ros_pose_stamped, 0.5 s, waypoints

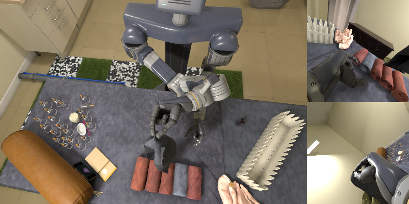R 556 -19 683, 97 -26 -3, -26 -97 0, 0, tips 15 41 123, 16 56 125, 7 45 63, -10 43 56, -22 42 51. L 453 143 140, 67 -55 -50, -64 -77 0, 37, tips 15 -11 124, 15 -82 125, 6 -44 74, -10 -40 66, -22 -39 60. Camera 653 18 1135, -38 -13 -92, -16 99 -7
right_pose: {position: {x: 0.5563, y: -0.0186, z: 0.6831}, orientation: {x: 0.712, y: -0.092, z: 0.690, w: 0.092}}
right_gripper: {position: 0.0000}
right_thumb: {thumb_x: 0.0152, thumb_y: 0.0408, thumb_z: 0.1232}
right_index: {index_x: 0.0165, index_y: 0.0556, index_z: 0.1245}
right_middle: {middle_x: 0.0065, middle_y: 0.0450, middle_z: 0.0626}
right_ring: {ring_x: -0.0098, ring_y: 0.0432, ring_z: 0.0560}
right_little: {little_x: -0.0220, little_y: 0.0415, little_z: 0.0512}
left_pose: {position: {x: 0.4528, y: 0.1427, z: 0.1396}, orientation: {x: 0.814, y: -0.295, z: 0.470, w: 0.169}}
left_gripper: {position: 0.0365}
left_thumb: {thumb_x: 0.0152, thumb_y: -0.0114, thumb_z: 0.1242}
left_index: {index_x: 0.0147, index_y: -0.0822, index_z: 0.1251}
left_middle: {middle_x: 0.0062, middle_y: -0.0436, middle_z: 0.0740}
left_ring: {ring_x: -0.0101, ring_y: -0.0403, ring_z: 0.0663}
left_little: {little_x: -0.0215, little_y: -0.0394, little_z: 0.0596}

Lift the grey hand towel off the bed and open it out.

right_pose: {position: {x: 0.5562, y: -0.0186, z: 0.6832}, orientation: {x: 0.712, y: -0.092, z: 0.690, w: 0.092}}
right_thumb: {thumb_x: 0.0162, thumb_y: 0.0514, thumb_z: 0.1194}
right_index: {index_x: 0.0182, index_y: 0.0446, index_z: 0.1204}
right_middle: {middle_x: 0.0065, middle_y: 0.0449, middle_z: 0.0632}
right_ring: {ring_x: -0.0099, ring_y: 0.0433, ring_z: 0.0557}
right_little: {little_x: -0.0217, little_y: 0.0415, little_z: 0.0512}
left_pose: {position: {x: 0.4528, y: 0.1426, z: 0.1396}, orientation: {x: 0.814, y: -0.296, z: 0.471, w: 0.169}}
left_gripper: {position: 0.0362}
left_thumb: {thumb_x: 0.0152, thumb_y: -0.0112, thumb_z: 0.1242}
left_index: {index_x: 0.0155, index_y: -0.0821, index_z: 0.1250}
left_middle: {middle_x: 0.0062, middle_y: -0.0436, middle_z: 0.0742}
left_ring: {ring_x: -0.0101, ring_y: -0.0403, ring_z: 0.0665}
left_little: {little_x: -0.0213, little_y: -0.0395, little_z: 0.0597}
